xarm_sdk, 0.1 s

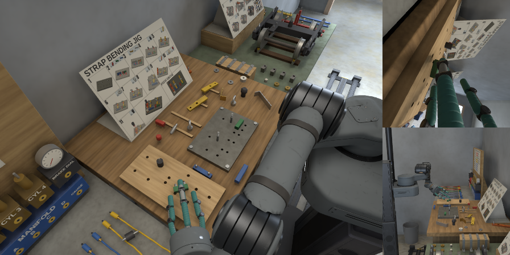R 446 223 70, 51 -82 -25, 80 35 48, 65. Base. Camera 298 487 741, 25 -58 -77, -93 -37 -2
arm.set_servo_cartesian([446.2, 222.9, 70.0, 117.4, 57.0, 55.5])
arm.set_gripper_position(431)
base.move(0.0, 0.0, 0.0)

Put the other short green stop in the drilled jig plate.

arm.set_servo_cartesian([446.2, 222.9, 66.0, 117.9, 56.8, 56.1])
